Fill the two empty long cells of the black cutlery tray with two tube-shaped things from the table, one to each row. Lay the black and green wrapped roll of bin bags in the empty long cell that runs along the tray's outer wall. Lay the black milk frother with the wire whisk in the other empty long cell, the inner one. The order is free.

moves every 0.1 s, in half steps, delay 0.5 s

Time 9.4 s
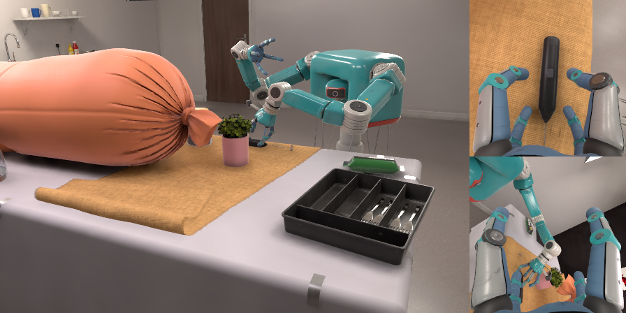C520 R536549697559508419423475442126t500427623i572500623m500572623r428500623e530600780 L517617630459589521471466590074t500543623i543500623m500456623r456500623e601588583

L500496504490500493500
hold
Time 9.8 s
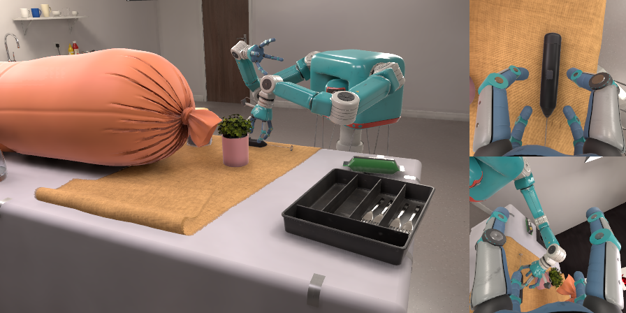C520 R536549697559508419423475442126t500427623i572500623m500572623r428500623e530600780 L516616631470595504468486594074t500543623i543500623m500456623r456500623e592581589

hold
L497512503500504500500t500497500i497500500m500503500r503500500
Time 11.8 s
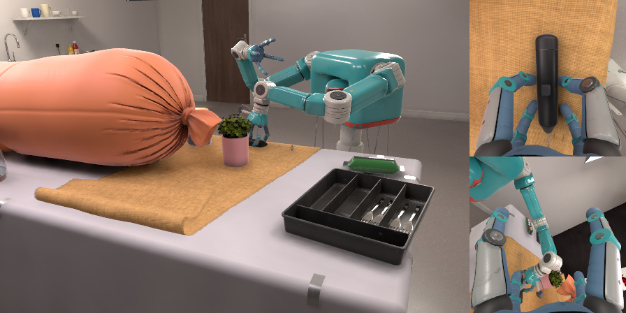C520 R537549697559508419423475442126t500427623i572500623m500572623r428500623e531600780 L514623633475597499473494596042t500528623i530500623m500473623r464500622e588582595

L513432501
L509458499
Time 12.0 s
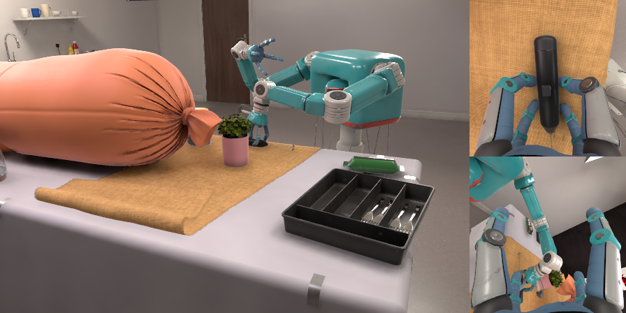C520 R536549697559507419423475442126t500427623i572500623m500572623r428500623e530600780 L514623632475597498473495596038t500527624i528500623m500475622r467500622e588581595

L504484500
L502494501
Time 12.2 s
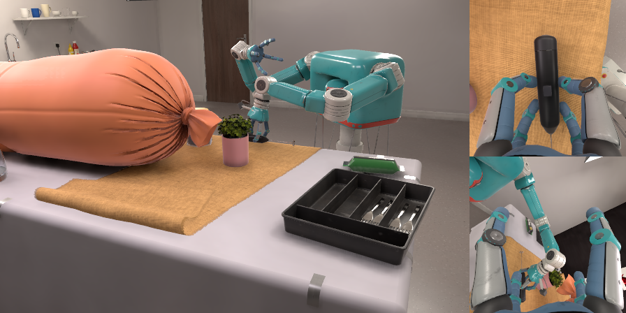C520 R536549697559508419423475442126t500427623i572500623m500572623r428500623e530600780 L515617632474597498473495596037t500527623i527500623m500476622r469500622e588579594

hold
L504496500
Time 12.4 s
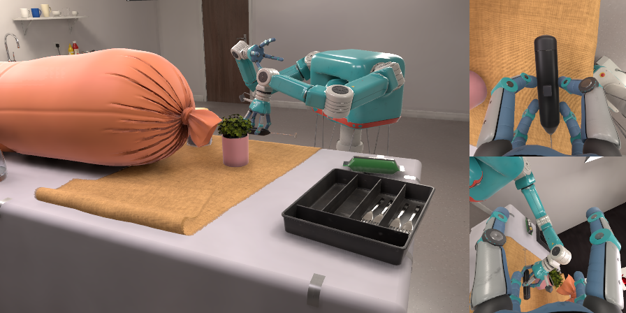C520 R536549697559508419423475442126t500427623i572500623m500572623r428500623e531599780 L516609633474597498473494596037t500526623i527500623m500476622r469500622e588576593

L512488488498498504500
L520480469498494506500
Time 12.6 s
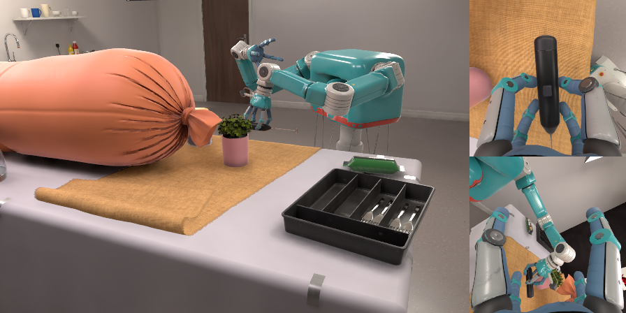C520 R536549697559508419423475442126t500427623i572500623m500572623r428500623e531599780 L517606632474597498473495596037t500526623i527500623m500476622r469500622e588574593

L530476450494488508500
L540476436493484510500
L546478422493482512500
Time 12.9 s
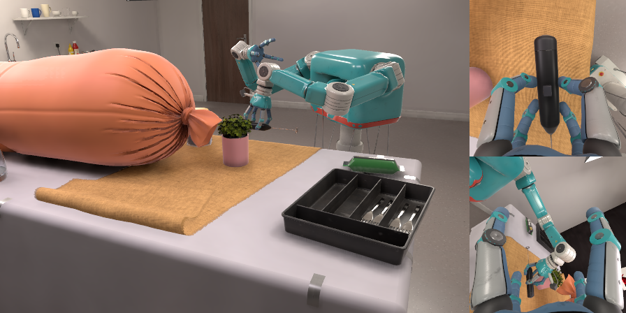C520 R536549697559508419423475442126t500427623i572500623m500572623r428500623e531600780 L517606632474597498473495596037t500526623i527500623m500476622r469500622e588574593

L551478411492480514500
L552478407492478514500
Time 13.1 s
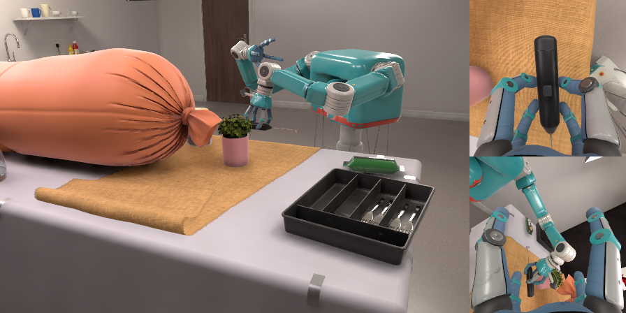C520 R536549697559507419423475442126t500427623i572500623m500572623r428500623e531600780 L518605631473596498473495596037t500526623i527500623m500476622r469500622e589574591

L550478406492478514500
L548478403495478513500
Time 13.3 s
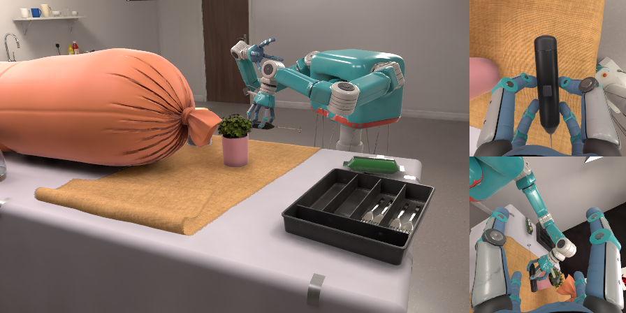C520 R536549697559507419423475442126t500427623i572500623m500572623r428500623e531599780 L521603626470595495469496595037t500526623i527500623m500476622r469500622e592573587

L548480403495476511500
L546480402496474509500
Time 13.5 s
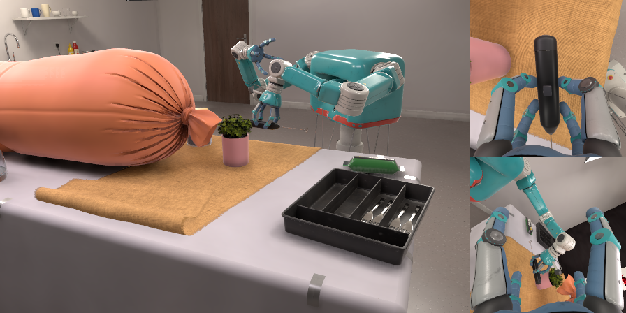C520 R536549697559507419423475442126t500427623i572500623m500572623r428500623e531599780 L525601618466594490463496593037t500526623i527500623m500476622r469500622e599572581

L543482403496474509500
L542482401498474510500
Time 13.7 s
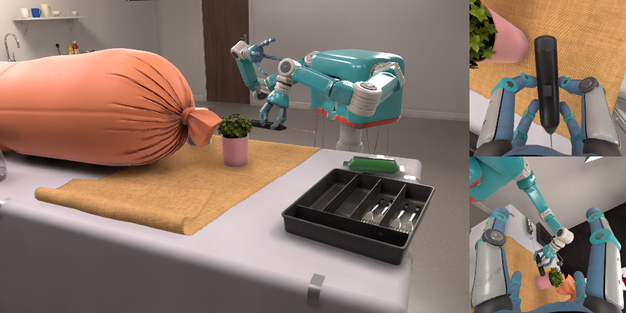C520 R536549697559508419423475442126t500427623i572500623m500572623r428500623e531600780 L531599607462591485455497589037t500526623i527500623m500476622r469500622e607571575

L540484400501474509500
L540486400501474509500
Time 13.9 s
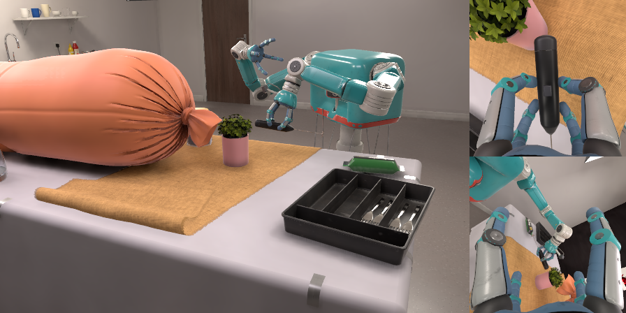C520 R536549697559507419423475442126t500427623i572500623m500572623r428500623e531600780 L535597596459589479448496585037t500526623i527500623m500476622r469500622e616569570

L538488399502472510500
L539490397505470509500
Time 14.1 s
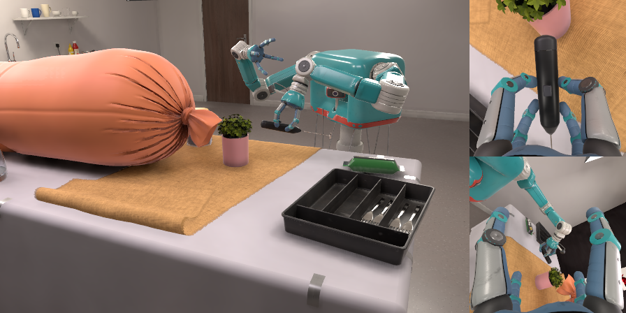C520 R536549697559508419423475442126t500427623i572500623m500572623r428500623e531600780 L540595585458587474440495580037t500526623i527500623m500476622r469500622e625567567

L537490396506470507500
L536492398506472507500
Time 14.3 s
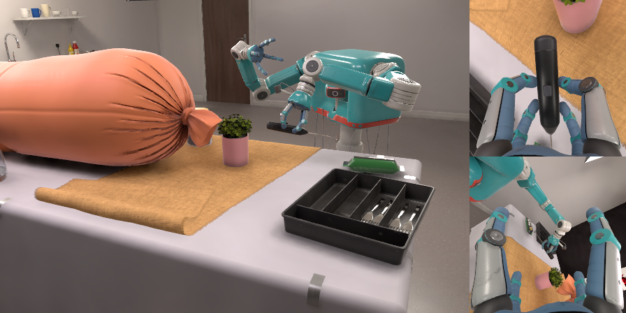C520 R536549697559507419423475442126t500427623i572500623m500572623r428500623e531600780 L545593574458585469433493574037t500526623i527500623m500476622r469500622e633565565

L536494398508470508500
L536496398508468508500
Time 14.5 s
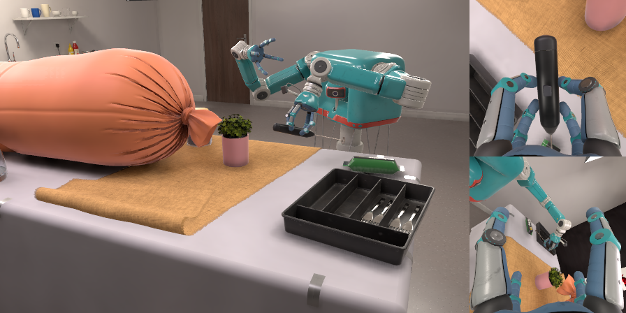C520 R536549697559508419423475442126t500427623i572500623m500572623r428500623e531600780 L549592563458584466426491567037t500526623i527500623m500476622r469500622e640563564

L536494398510470508500
L536496398510470507500
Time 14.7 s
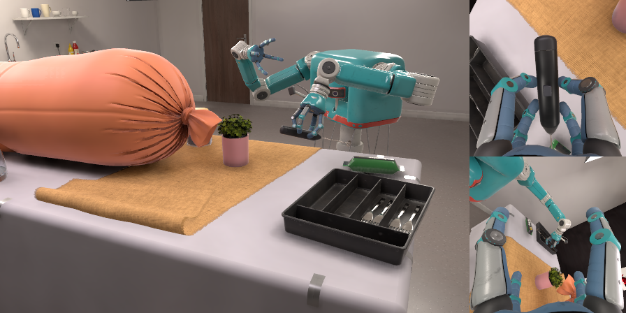C520 R536549697559508419423475442126t500427623i572500623m500572623r428500623e531600780 L553591551459583463419487558037t500526623i527500623m500476622r469500622e645561564

L536496398512468507500
L534500399511468509500
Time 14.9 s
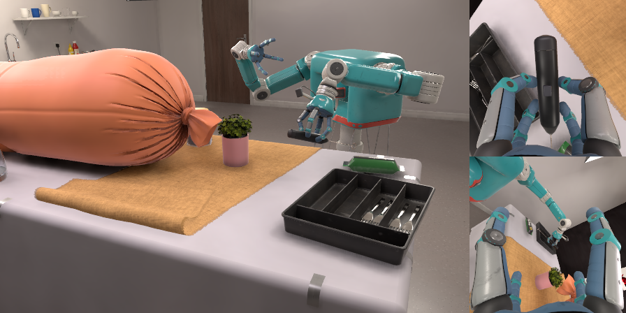C520 R536549697559508419423475442126t500427623i572500623m500572623r428500623e531600780 L557590540461583460414483548037t500526623i527500623m500476622r469500622e648560564

L532500403510470508500
L528506414508474506500
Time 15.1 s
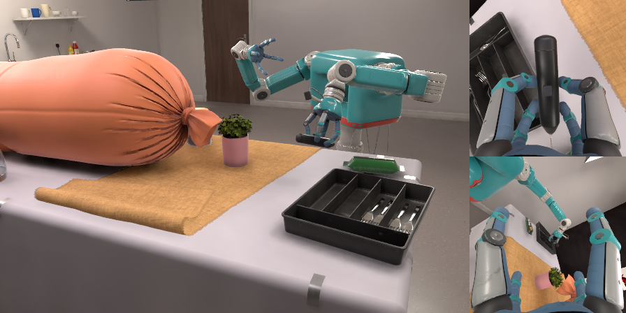C520 R536549697559508419423475442126t500427623i572500623m500572623r428500623e531600780 L560590528464584459410479537037t500526623i527500623m500476622r469500622e649560564

L522512427507478505500
L512520446505486504500
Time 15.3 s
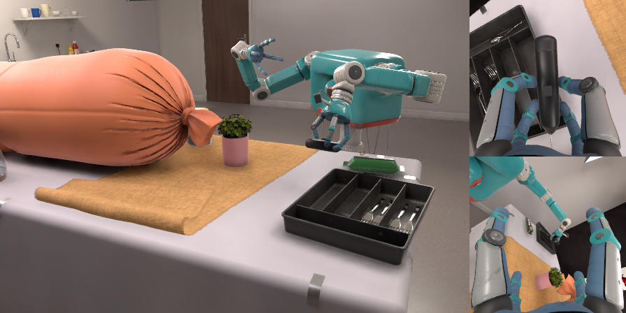C520 R536549697559508419423475442126t500427623i572500623m500572623r428500623e531599780 L564590517466585459407475526037t500526623i527500623m500476622r469500622e649560564

L505522463502492501500
L501512481500496500500
